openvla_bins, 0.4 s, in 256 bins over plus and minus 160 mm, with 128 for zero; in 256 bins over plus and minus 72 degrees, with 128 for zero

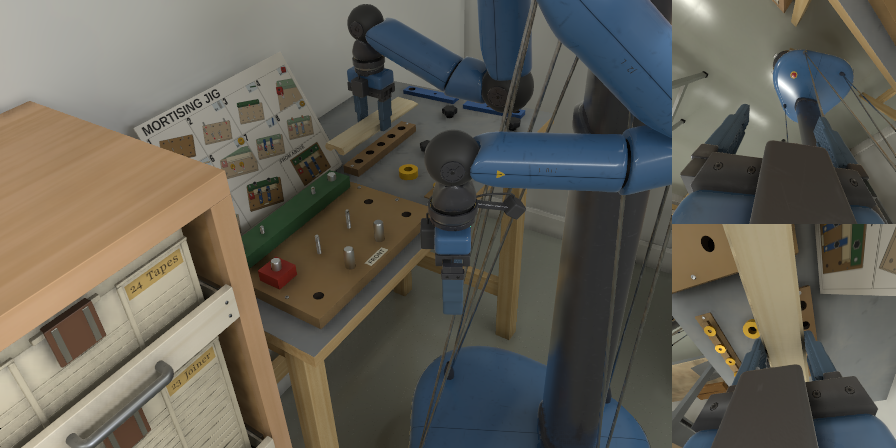R 86 -233 1452, 11 80 59, -74 -33 59, 55. L 180 91 993, 11 81 58, 15 -59 79, 94. Base. Camera 1596, -11 -81 -58

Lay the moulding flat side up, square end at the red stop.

99 184 63 128 126 126 123 128 128 128 128 128 128 255 128 128 128
